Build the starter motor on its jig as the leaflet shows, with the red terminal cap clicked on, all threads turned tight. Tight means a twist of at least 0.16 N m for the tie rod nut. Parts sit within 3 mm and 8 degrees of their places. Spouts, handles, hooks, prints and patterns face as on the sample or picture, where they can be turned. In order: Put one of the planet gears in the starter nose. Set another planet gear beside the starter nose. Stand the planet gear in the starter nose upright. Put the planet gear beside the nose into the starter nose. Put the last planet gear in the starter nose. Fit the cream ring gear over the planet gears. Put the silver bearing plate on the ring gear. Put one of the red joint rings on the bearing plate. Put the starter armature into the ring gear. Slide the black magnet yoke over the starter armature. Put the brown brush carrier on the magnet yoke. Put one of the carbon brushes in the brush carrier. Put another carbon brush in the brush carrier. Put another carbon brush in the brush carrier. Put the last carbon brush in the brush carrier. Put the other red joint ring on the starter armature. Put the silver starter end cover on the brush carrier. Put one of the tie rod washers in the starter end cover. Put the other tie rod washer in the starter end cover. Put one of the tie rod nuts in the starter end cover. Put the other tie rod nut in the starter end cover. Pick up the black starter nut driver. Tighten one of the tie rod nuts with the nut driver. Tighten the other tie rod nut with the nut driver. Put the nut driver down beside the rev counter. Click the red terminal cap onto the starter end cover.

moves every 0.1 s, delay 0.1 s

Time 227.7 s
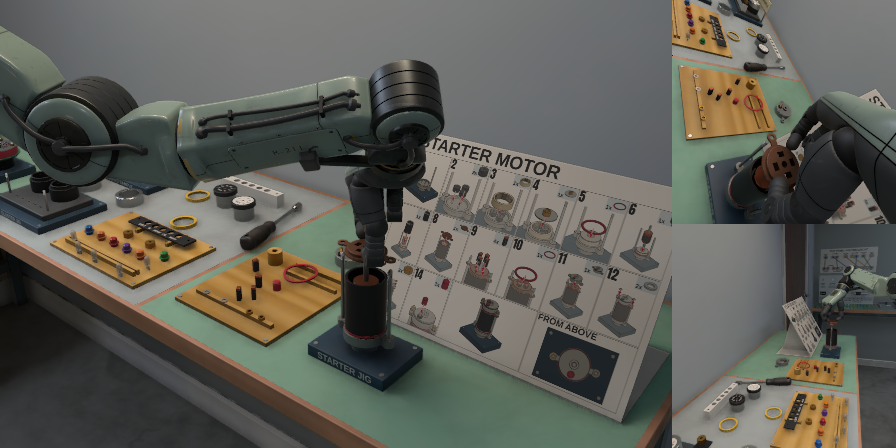C525 R508608447500600503491497600025t522526629i522586631m508554576r487551568e432560427

R499507500
R499507500
R500506500
hold
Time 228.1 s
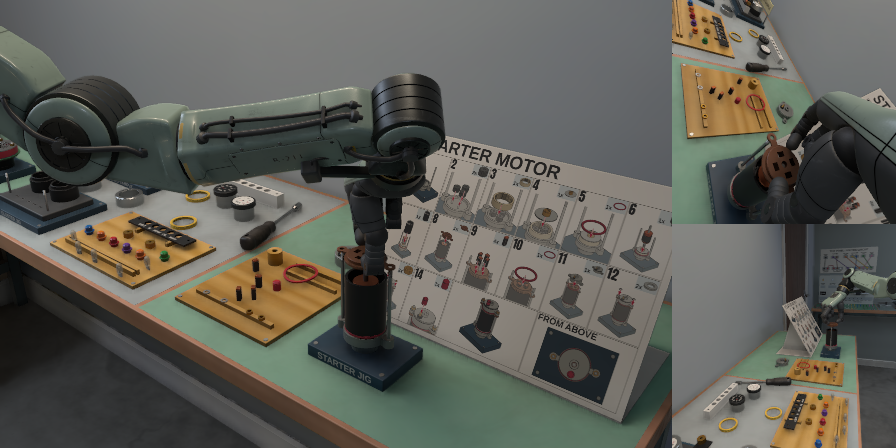C525 R508611448500600504490496599025t522526629i522586631m508554576r487551568e432560427

R500501500
hold
hold
R500506500
R500511500
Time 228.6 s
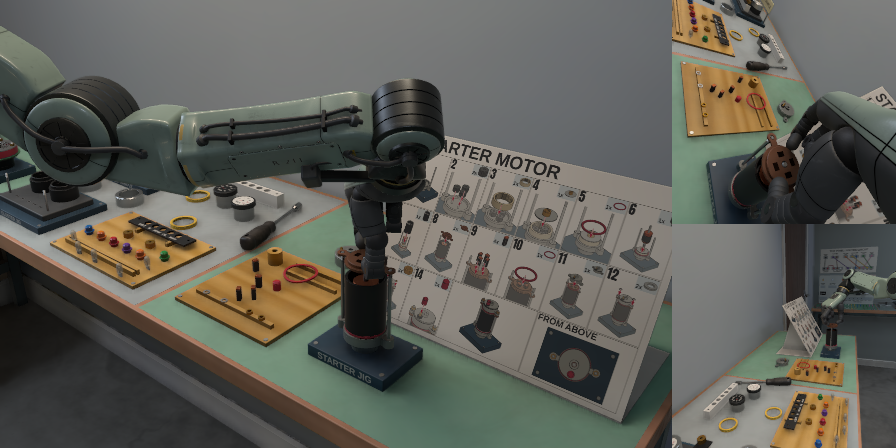C525 R508612447500600504490496599025t522526629i522586631m508554576r487551568e432560427

R500512500t499508498i501491496
R500509500
R500505500
hold
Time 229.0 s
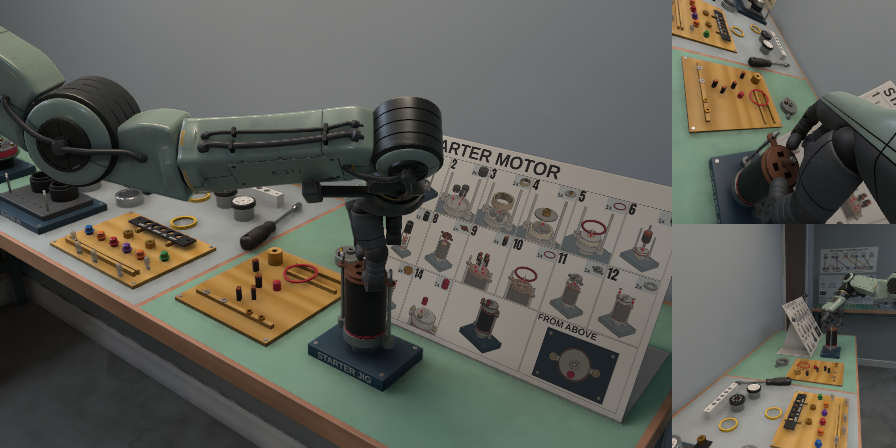C525 R508617448500600504490496599025t521526629i522586630m508554576r487551568e432561427

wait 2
Rt501506499i501493498
Rt500502499i500497499
Rt500499500i500501500
hold
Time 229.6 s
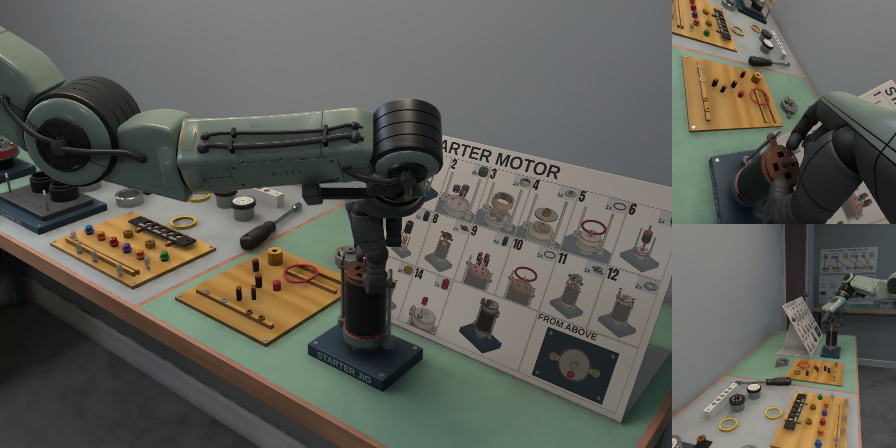C525 R508617448500600504490496599026t521526629i522586630m508554576r487551568e432561427

Rt500498500i500501500
Rt500498500i500502500m500499503r500499502
Rm500499507r500498506
Rt501500500m500498509r500497508
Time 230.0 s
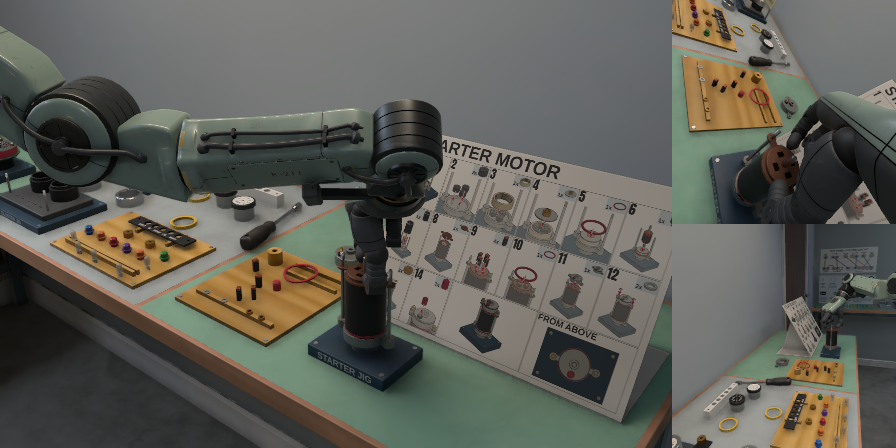C525 R508617448500600504490496599028t521523629i522588630m508553579r487550570e432561427

Rm500500507r500498508
Rm500500506
Rr500500503
R500499500m500500503r500500502
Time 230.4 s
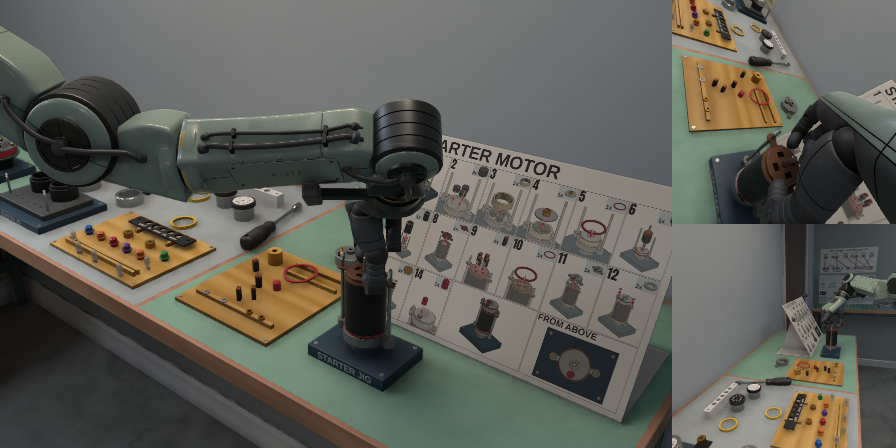C525 R508617448500600504490496599028t522524629i522589630m508552588r487548578e432561427

R500494500
R500488500
R499484500
R499484500
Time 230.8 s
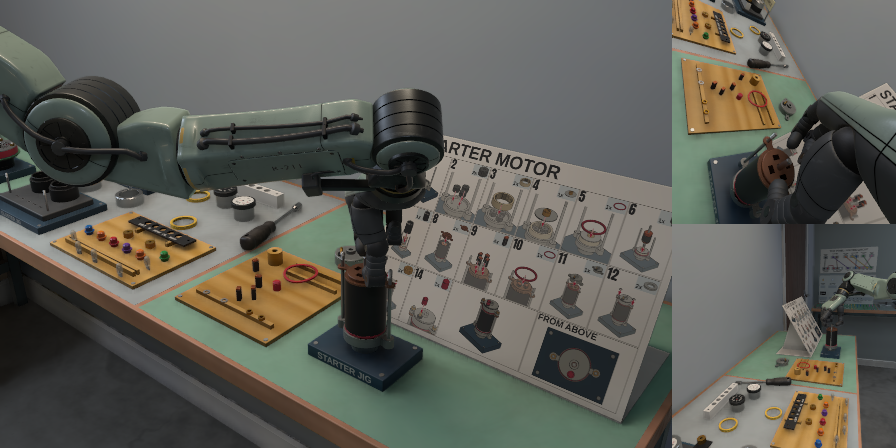C525 R508612447500600504490496599028t522524629i522589630m508552590r487548580e432561427

R500490500
hold
hold
R494501505501501500500t500502500i500499500
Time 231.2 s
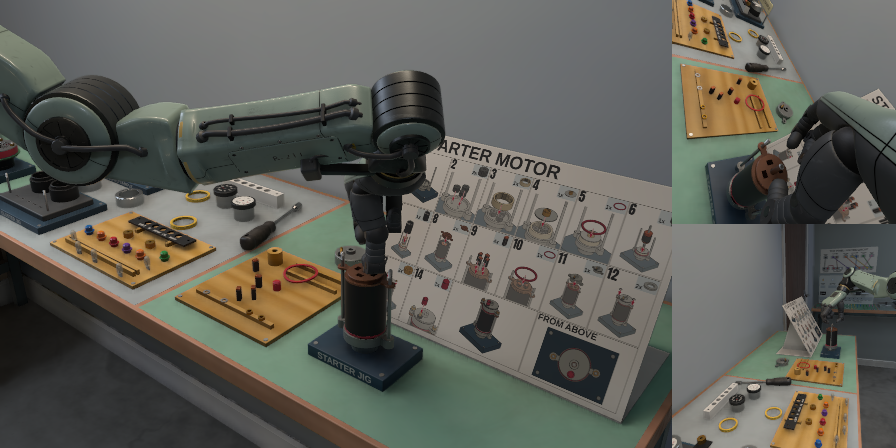C525 R508610447500600504490496599028t522524629i522589630m508552590r487548580e432560427

R488502510501503500500t500506500i500495500
R479504517500504500500t500509499i501492500
R472506523501505500500t500510499i501490500
R468509527501506501500t500508500i501490500
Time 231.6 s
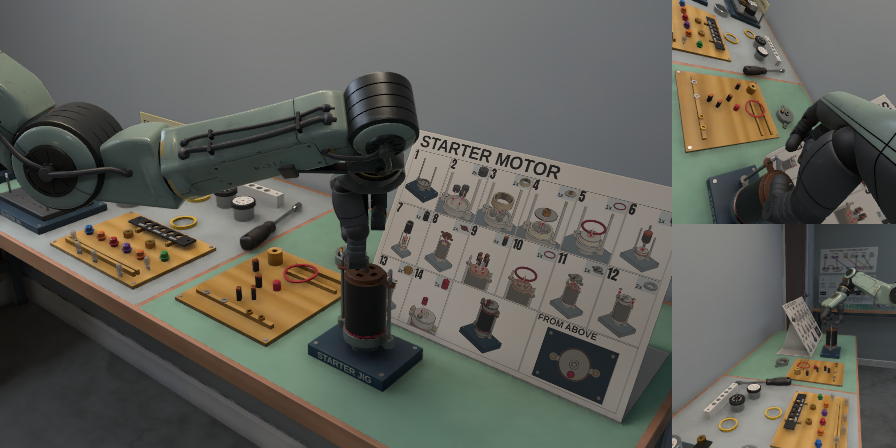C525 R502611453501600504494496600018t522531629i523582630m508552590r487548580e426568429

R466511528501507501500t500506500i500495500
R466513528502507500500t500503500i500499500
R466515527502507500500t500495499i500497499m500500499r500500499
R466517526502507501500t500495500i500498500m499500500r500500501
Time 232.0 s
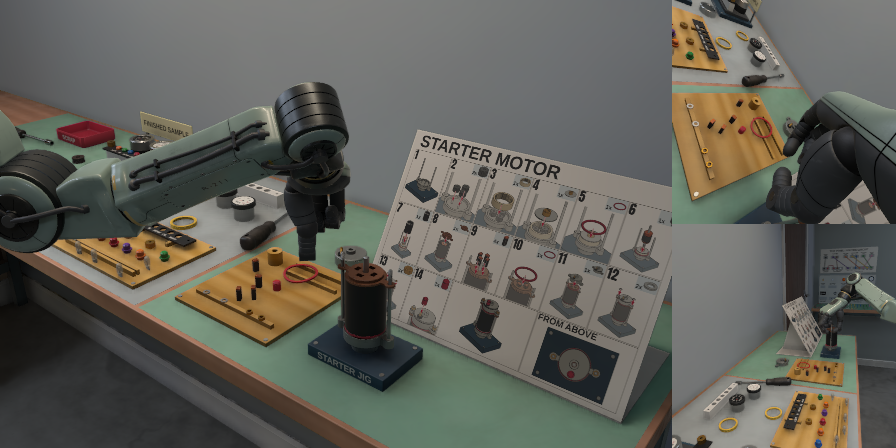C525 R485617467501600506507494600008t522537628i524575630m508552589r487548579e406587435

R466520525502506501500t501500500
R467522524501506500500t500503500m500500501r500500501
R468523522501506500500t500504500
R470522520501506500500t500501499i500498499r500500499
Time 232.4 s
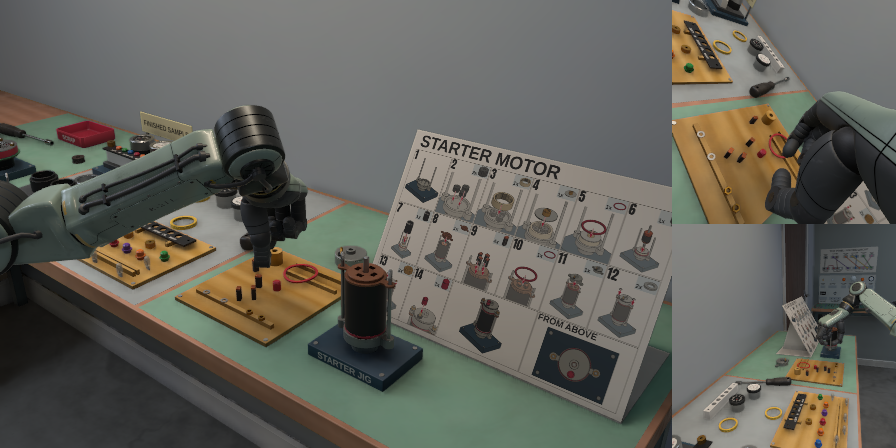C525 R472625476502600507515492599008t522536628i524574631m508552590r487548580e392595438

R474520518501505500500t500503499i501495498m500500497r500501497
R481516514501503500500t500502500i500499500m500501500r500500499
R487511509501502500500t500501500i500499500
R494505504t500500501i500503501r500500502
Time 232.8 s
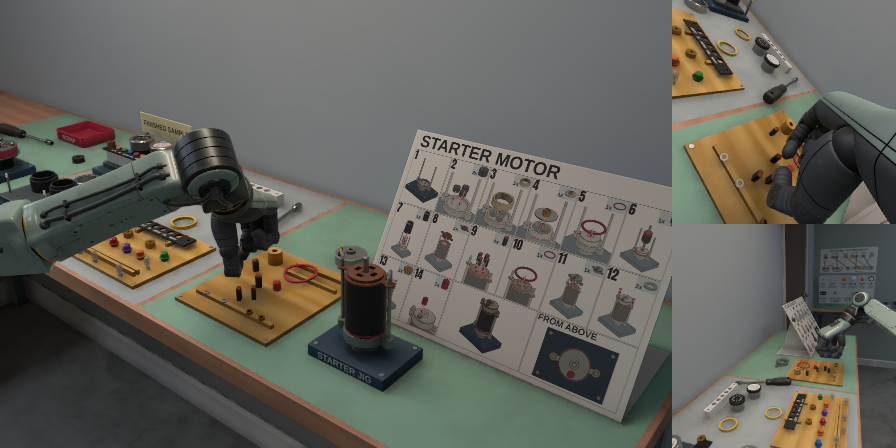C525 R462633483502600508522491597004t522539628i524572630m508552589r487548579e378600440

Rr500500501
hold
hold
hold
R500509500
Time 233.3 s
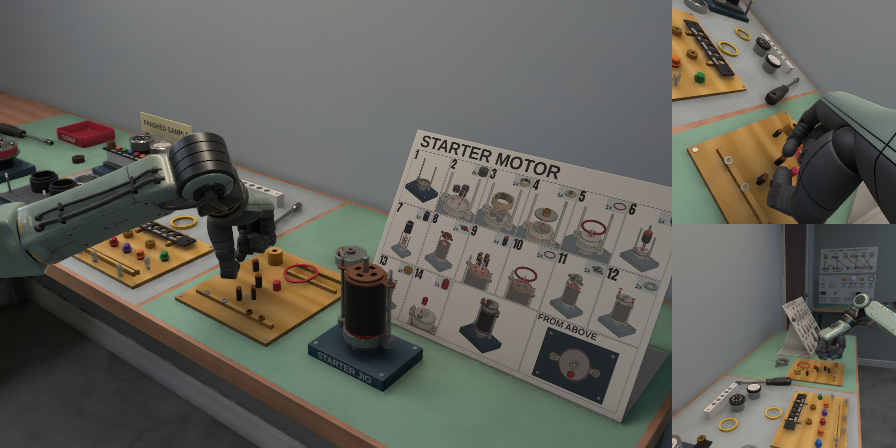C525 R461634484502600509522491597006t522539629i524574630m508553590r487548580e375601440

R500517500
R500521500500499501500
R500520500
R500517500
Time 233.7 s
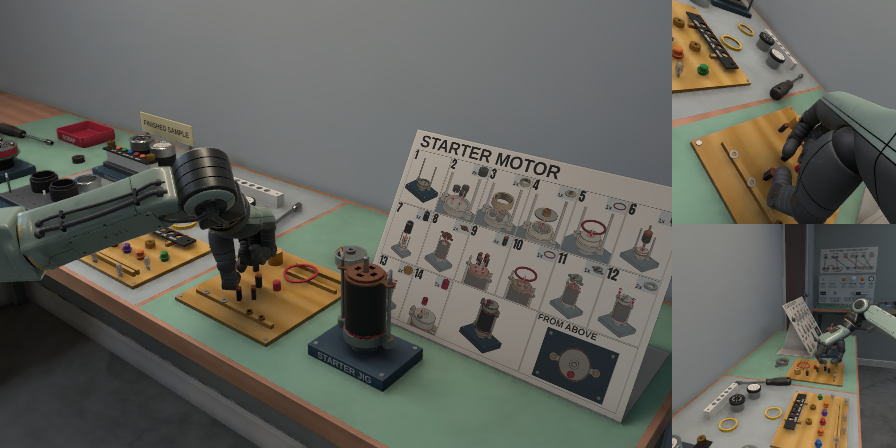C525 R461641484501600509521491597006t522539629i524574630m508553590r487548580e375601440

R499513500
R499506500
hold
R500500500
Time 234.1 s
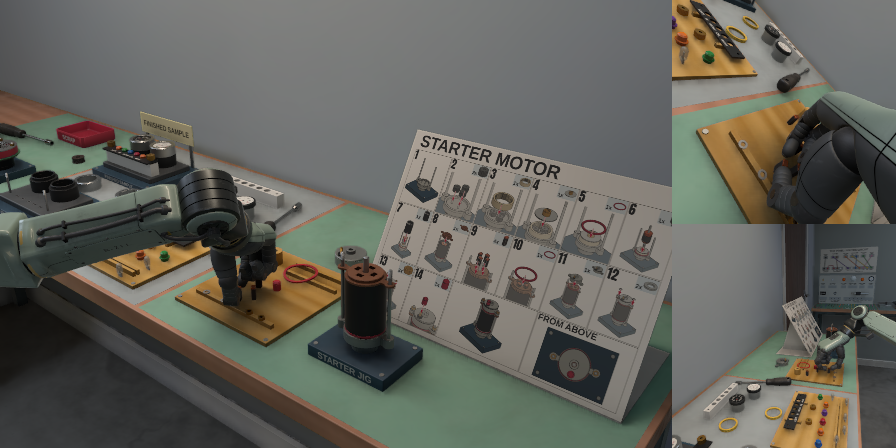C525 R461645484501600509521491597006t522539629i524574630m508553590r487548580e374601440

hold
Rt500502500i500498500
R500500499t500505500i500495500
Rt500505500
R500500499t500504500i500495500
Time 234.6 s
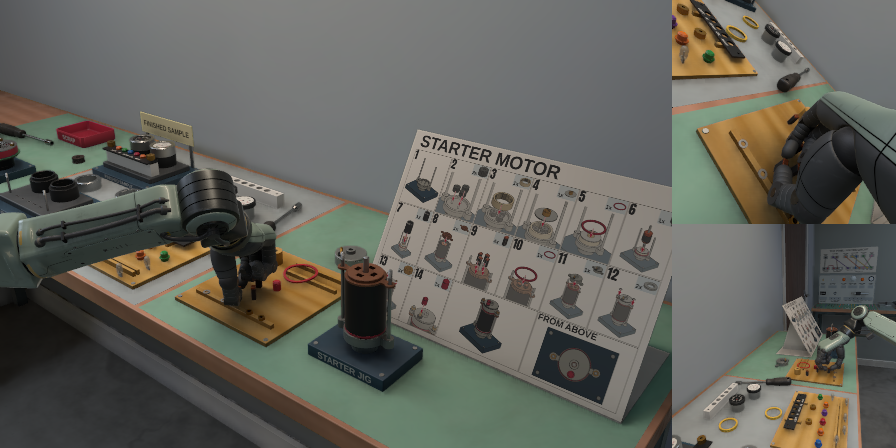C525 R461645484502600509521491597001t522542629i524571631m508553590r487548580e374601440

Rt500503500i501495500
Rt500500499i500498499
Rt501503497i501496497m500499497r500500497
Rt501507495i501494495m500499496r500500496
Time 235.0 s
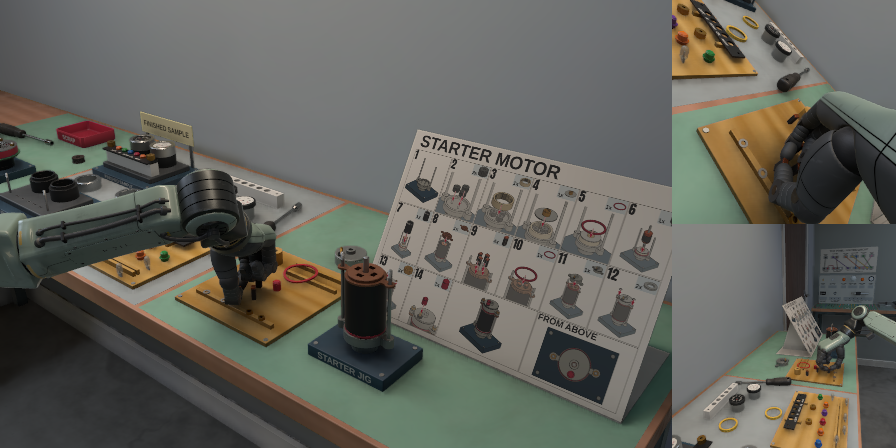C525 R461645483501600509521491597000t522543629i524568631m508553590r487548580e374601440

Ri501494496
Rt500508497i501493497m500500496r500500496
Rt501508497m500500496
Rm500500496r500500497
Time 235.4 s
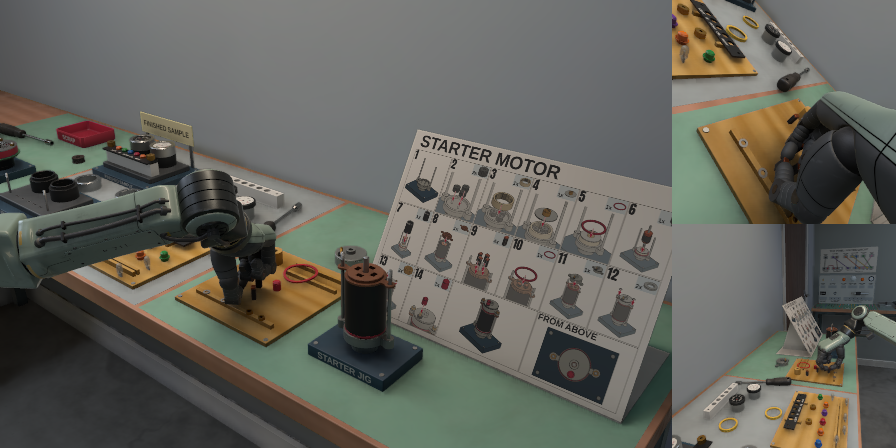C525 R461645483501600509521491597000t522544628i525568630m508552584r487548574e374601440

Rm500500496r500501497
hold
R500498500m500500496r500501497
R500491500
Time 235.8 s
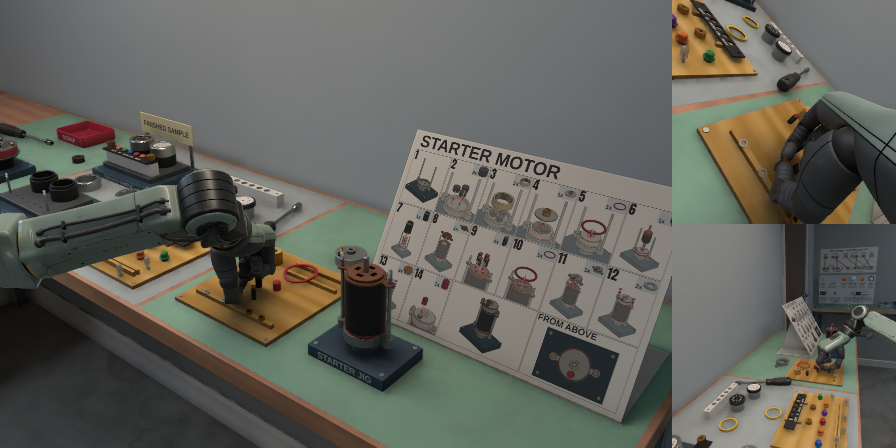C525 R461645483502600509521491597000t522544628i525568630m508552579r487550571e374601440

R501482499m500501497r500501497
R504471497500501501500
R509462494499503502500
R517459490498505504500m500501499r500501499
